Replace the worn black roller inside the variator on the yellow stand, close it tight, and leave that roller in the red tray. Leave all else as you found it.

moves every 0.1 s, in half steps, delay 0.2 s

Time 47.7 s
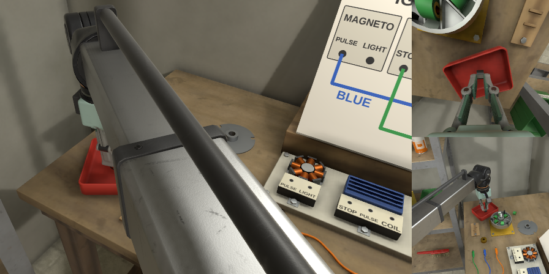C538 R462610373500600500477500403013e472551350

R500502500
hold
hold
hold
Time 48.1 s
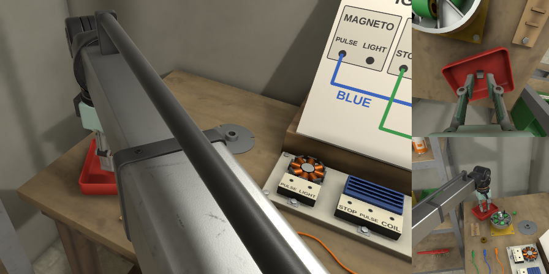C538 R462610373500600500477500403026e472552350

R500490500
R500478500
R502462504500504500500
R507454509500510500500
R521454524500522500500
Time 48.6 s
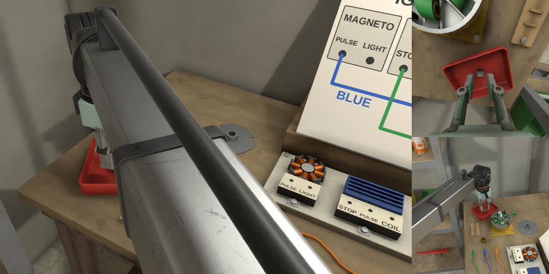C538 R462607373500600500477500403026e473549350

R536460541500534500500
R553472562500548500500
R567482578500560500500
R576492588500570500500
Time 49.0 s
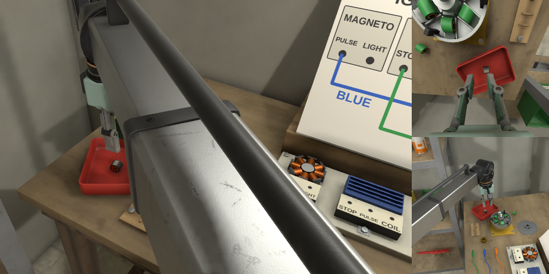C538 R467600379500600500460500408026e477543356

R577500589500574500500
R572508585500570500500
R566512577500560500500
R557512565500548500500
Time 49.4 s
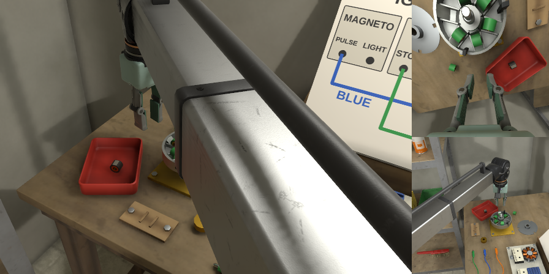C538 R480600394500600500426500433026e488543370

R546512551500536500500
R534510537501524498500
R522508525501514498500
R511504513
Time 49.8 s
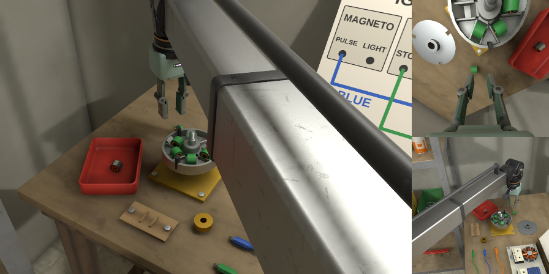C538 R489602404500600500411500454026e496544380

hold
R501502503
hold
hold
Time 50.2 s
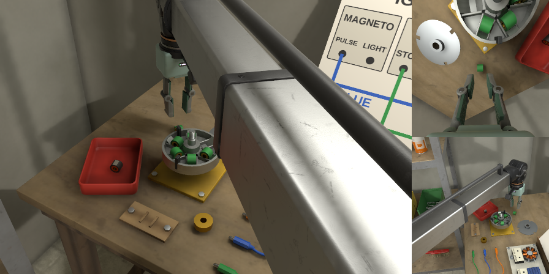C538 R490603405500600500411500455026e497545381

R500500500
R500504500
R500514500
R500528500
R501540498500502500500
R501542498
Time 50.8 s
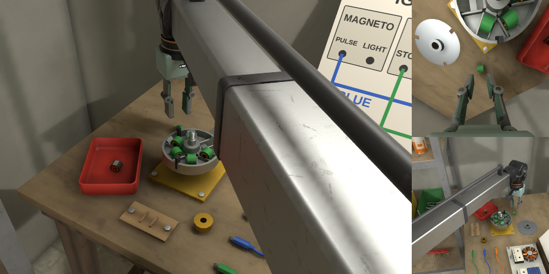C538 R490604405500600500411500455026e497547381

R501534498
R500524500
hold
R500508500
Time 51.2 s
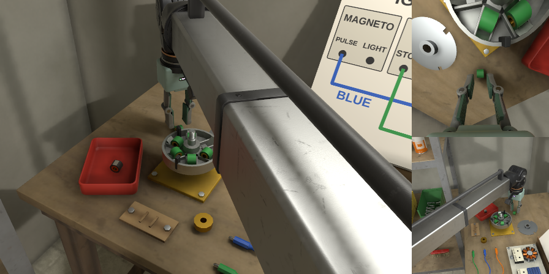C538 R490611405500600500410500456026e497552381

hold
R500502500500500500474
hold
hold
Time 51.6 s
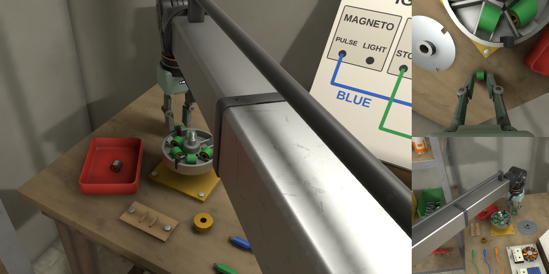C538 R490612405500600500410500456026e497553381

hold
hold
hold
hold
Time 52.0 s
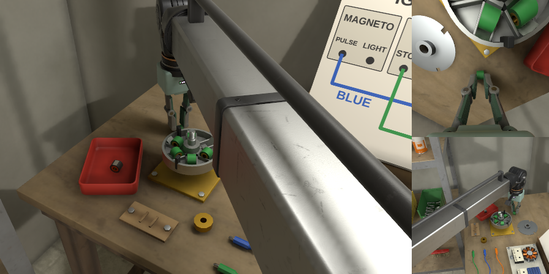C538 R490612405500600500410500456014e497553381

hold
R500488500
R500474500500496500500
R502452497500480500500
R504436489500456500500
R512422477497424501500
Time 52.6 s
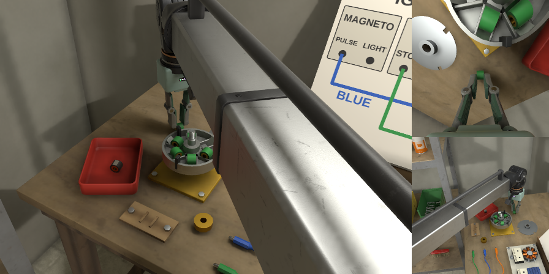C538 R490608405500600500412500453014e497550381

R519416460496400500500
R528418447496380500500
R535422435496370500500
R538434425496366500500
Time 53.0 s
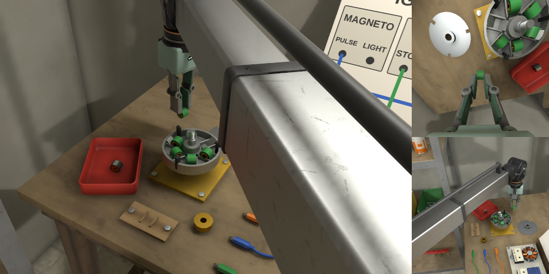C538 R493594399501600499448499415014e499538376

R541446420495372501500
R540466421495386501500
R539482428496404502500
R530506443497430501500
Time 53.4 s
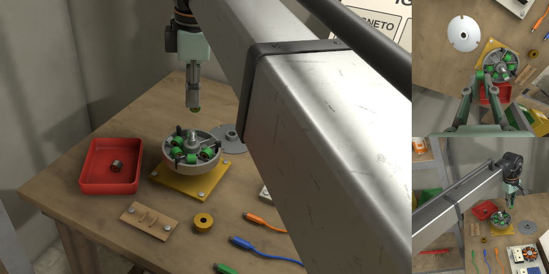C538 R500584386502600497520497402014e505529364

R518526462497452501500
R510546480498472499500
R504554493
R501550498500496500500
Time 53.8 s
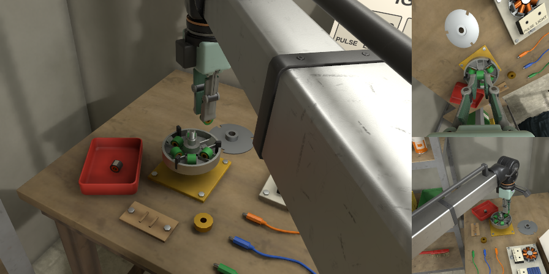C538 R504587378502600496552496415014e509532356

R500538500
R500522500
hold
hold
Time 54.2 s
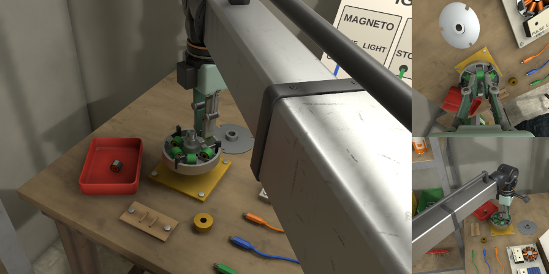C538 R504595378502600496554495416014e509538356

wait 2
R500504500
R500510500
R500512500
R500512500
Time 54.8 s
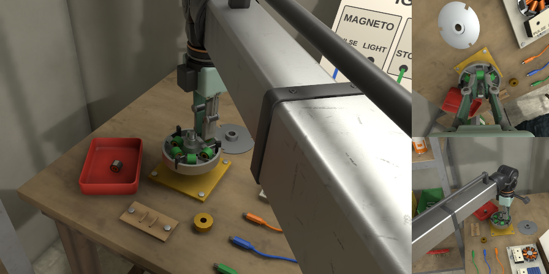C538 R504595378502600496554496416014e509539356

R500510500
hold
R499504502
hold
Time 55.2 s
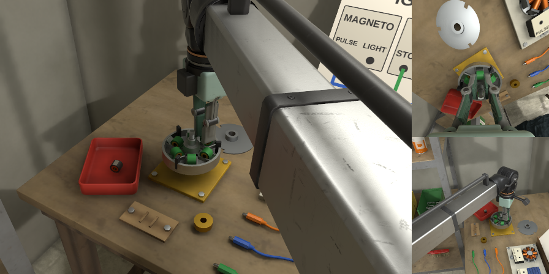C538 R504597378502600496554495416014e509540356

R498502503
hold
R496502502
hold
R499500502
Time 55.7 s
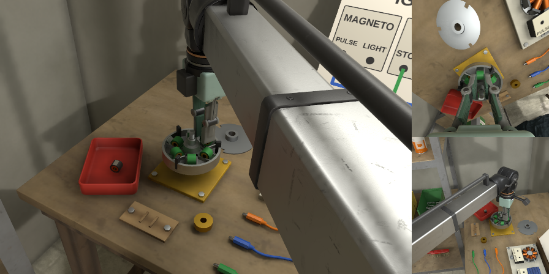C538 R504598378502600496554495416014e508541356

R499502502
R500504500503500502500
R501506498505500503500
R501508498507500504500
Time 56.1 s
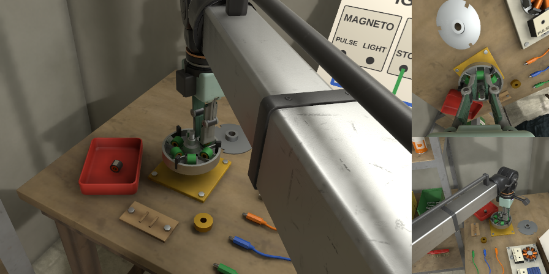C538 R504598378502600496554496416014e508541356

R501508498
R501506498503500502500
hold
hold
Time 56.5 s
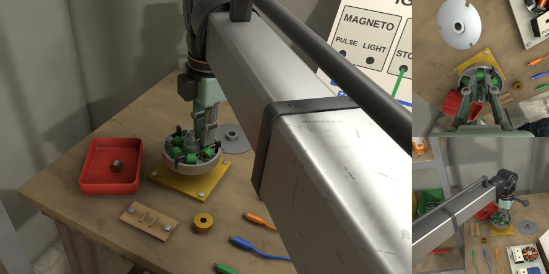C538 R504599378500600500554499416014e509542354

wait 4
R501500498
hold
hold
hold
R500500500500500500510
R500500500500500500505
hold
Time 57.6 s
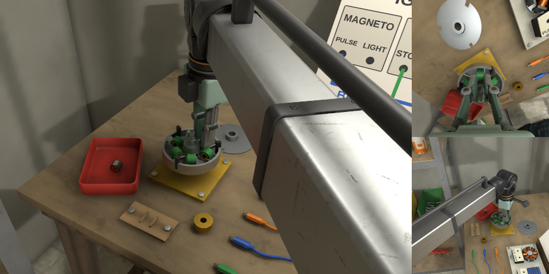C538 R504599378500600500554500416014e510542354

hold
hold
hold
R500502500
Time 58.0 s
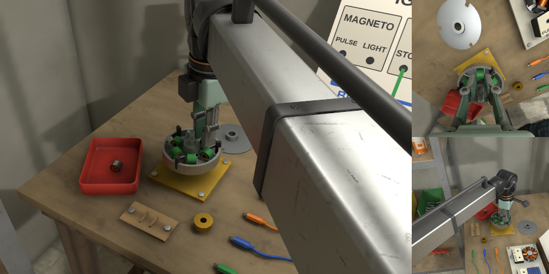C538 R504599378500600500554500416019e510542354

hold
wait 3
R500492500
R500478500
R501460498
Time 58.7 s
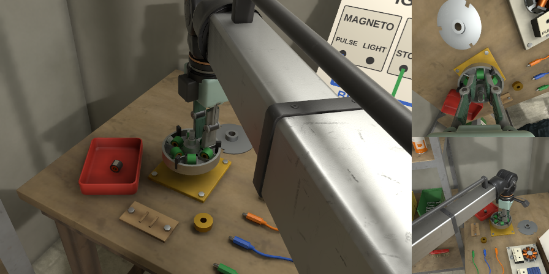C538 R504599378500600500554500416019e510542354

R502448501500500500503
R505446508
R510454515500498500510
R519474530500496500500
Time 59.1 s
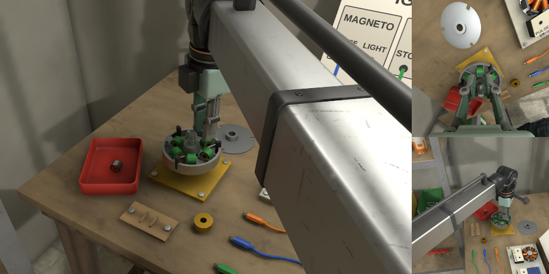C538 R504592378500600500554500416020e510535354

R530496546500494500512
R542518562500492500500
R549536574500488500506
R549550574500488500500
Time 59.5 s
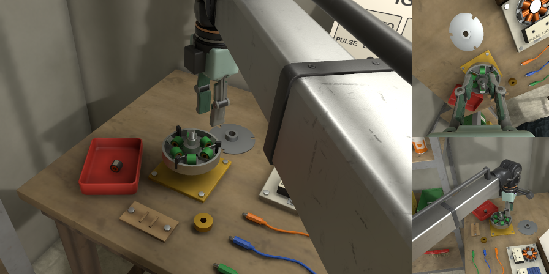C538 R509589385500600500556500417041e514533361

R547558570500488500500
R539556556500490500500
R528550543
R520540528500496500500
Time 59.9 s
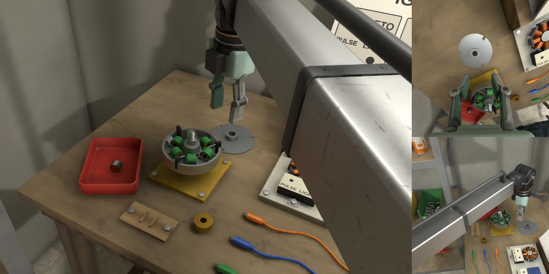C538 R516596396500600500562500421046e521541372

R512528519
R505514510
hold
R502502501
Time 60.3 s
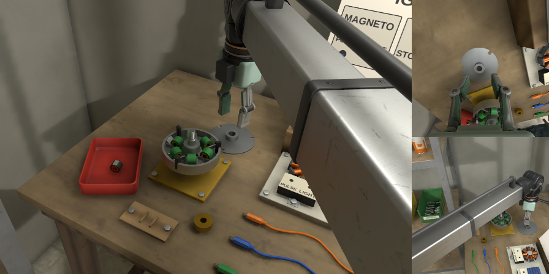C538 R520603401500600499564500423046e523546377

hold
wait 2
R500512500
R499526502
R499544502500498500500
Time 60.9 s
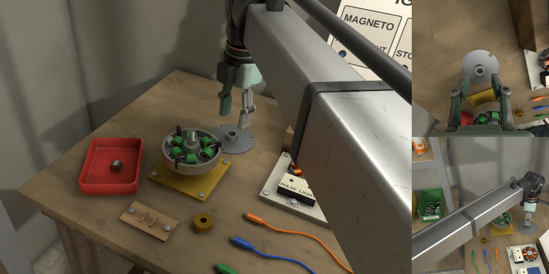C538 R520604401500600500564500423046e523546377

R499552502
R500548500
R500538500
R500524500
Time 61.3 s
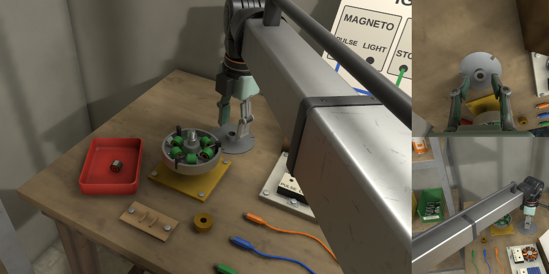C538 R520613401500600499564500423046e523553377

R500512500
R500504500
R500502500500500500469
hold
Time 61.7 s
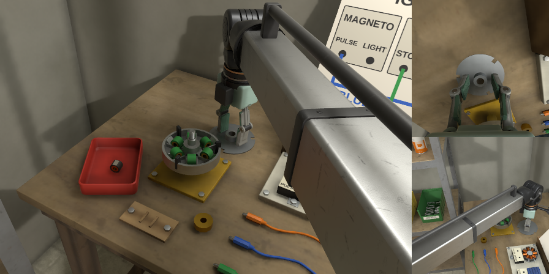C538 R520615401500600500564500423046e523556377

R500500500
hold
hold
hold
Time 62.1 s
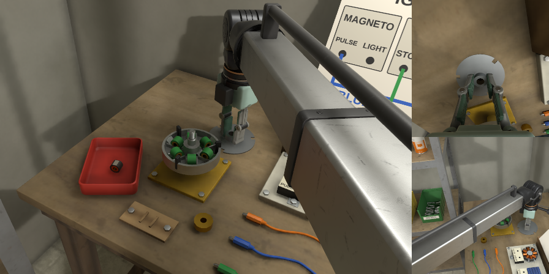C538 R520615401500600500564500423025e523556377

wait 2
R500488500
R500476500
R498458499
R498442496
R493424491
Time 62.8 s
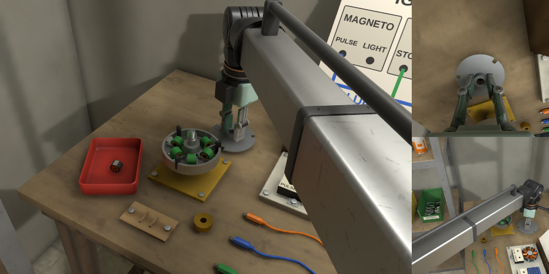C538 R520612401500600499564500423025e523553377

R487410483
R474402466
R461406449
R448420431
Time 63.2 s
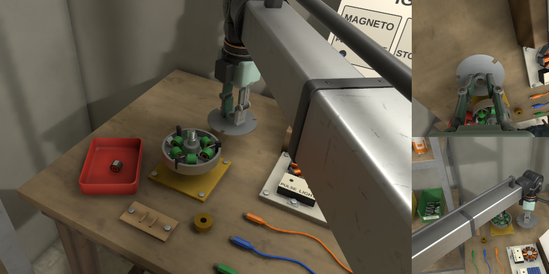C538 R518598399500600500564500423025e521541374

R438440421
R435466419
R439486423
R449500434
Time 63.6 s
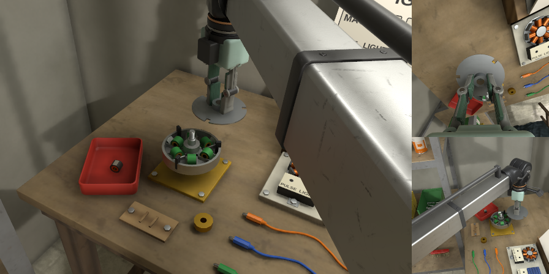C538 R506586385500600500564500423025e513531362

R459508445
R470510461
R480510474
R489506487
